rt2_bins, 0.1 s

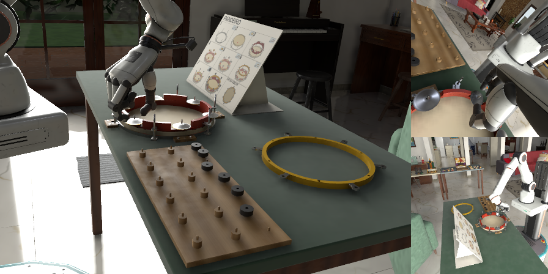R 397 -26 36, 0 0 -100, -98 -22 0, 28, tips 23 32 154, 23 101 156, 9 62 105, -14 57 93, -31 57 81. Base. Camera -146 -936 426, 61 69 -38, 76 -64 6

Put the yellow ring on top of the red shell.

0 131 125 140 128 128 130 203 128 128 128 128 128 128 128 128 128 128 128 128 128 128 129 128 128 128
